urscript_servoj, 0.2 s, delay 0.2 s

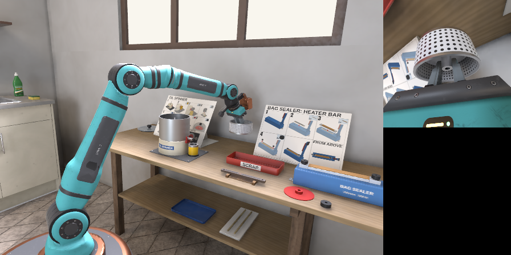R joints 2 21 81 0 47 0, 979 -40 154, 51 -2 -86, 4 100 0, 23. Base. Camera -78 -969 470, 59 77 -24, 80 -60 2
servoj([0.0427, 0.3637, 1.4142, -0.0020, 0.8188, -0.0004])
rq_move(201)
set_base([0.000, 0.000, 0.0000])

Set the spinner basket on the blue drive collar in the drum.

servoj([0.0058, 0.2586, 1.4177, 0.0018, 0.9198, -0.0082])
rq_move(255)
